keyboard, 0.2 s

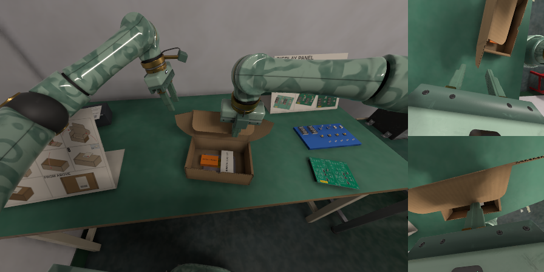R 102 349 340, 0 99 14, 99 2 -12, 0. L -108 303 442, 25 97 -3, -13 1 -99, 45. Base. Camera 1348, 0 73 68, 100 0 0

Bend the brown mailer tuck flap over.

R> d13 r10 s24 i1 q6 z12
